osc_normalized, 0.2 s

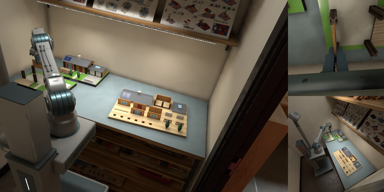R 525 552 129, -1 19 -98, -100 -2 0, 3. Base. Camera -572 -520 854, 82 17 -55, 29 -94 15

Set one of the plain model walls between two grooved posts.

[-0.002, 0.002, -0.025, -0.007, 0.001, 0.000, 1.00, 0.000, 0.000, 0.000]
